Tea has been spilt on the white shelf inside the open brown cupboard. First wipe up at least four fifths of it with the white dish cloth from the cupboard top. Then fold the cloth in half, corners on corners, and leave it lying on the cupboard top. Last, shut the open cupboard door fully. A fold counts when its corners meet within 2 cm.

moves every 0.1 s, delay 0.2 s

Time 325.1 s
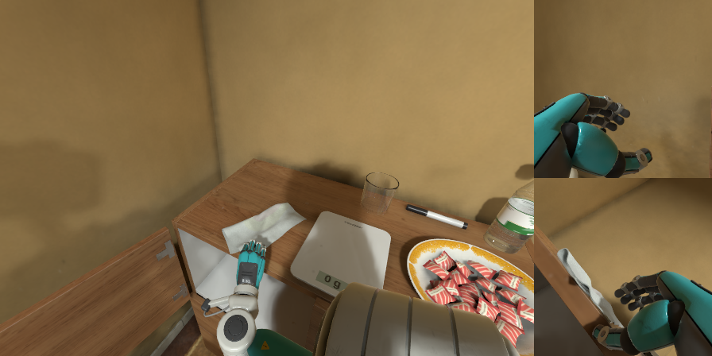C533 R491603331510556582506417556032t511509582i514551583m503551583r491551581l482553572e533593265 L409609219457547577587544522035t510491582i514447583m502446583r492446580l482445572e485589171 E440533

R501495501t500511498i500494499m500497499
R502496502
R502497504t499511498i500497499m500498499r500498500l500498500
R502498506t499512499
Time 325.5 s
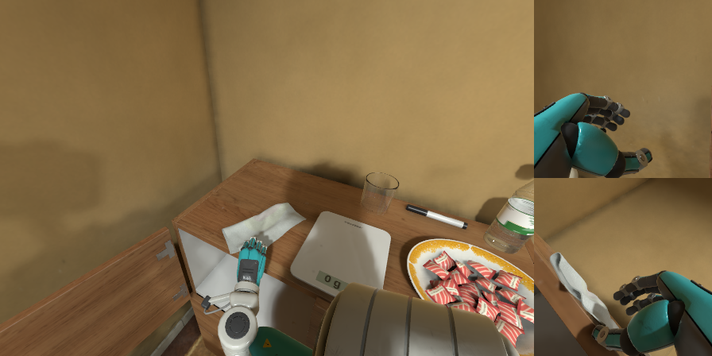C533 R492601331509556582506417556029t511509582i514546582m503549583r491545581l482546572e534592265 L409609219457547577587544522035t510491582i514447583m502446583r492446580l482445572e485589171 E440533

R502498507m500499500
R503500509t499514498
R503501510t499515498
R503503512
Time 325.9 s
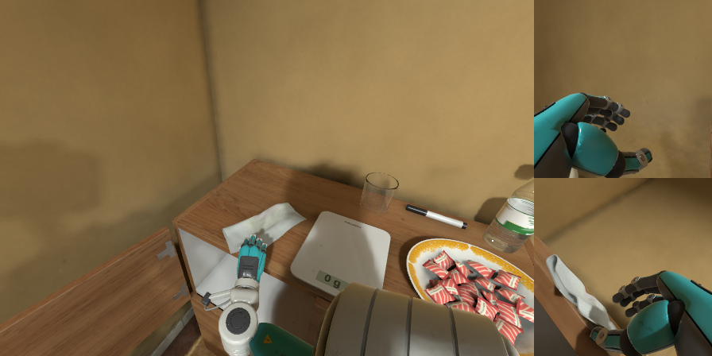C534 R494597334508556582506417556029t512506582i514543581m503547582r491543581l482545572e537589269 L412606221456547577587544523035t510491582i514447583m502446583r492446580l482445572e488586174 E440533

R503504513
hold
hold
hold
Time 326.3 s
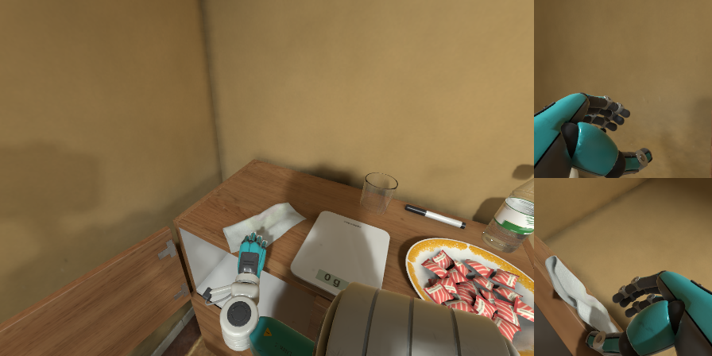C533 R494597337508557582506418557033t513502582i514543581m503547582r491543581l482544572e536589271 L413606222456547577587544523035t510491582i514447583m502446583r492446580l482445572e489587176 E440533

hold
hold
hold
hold
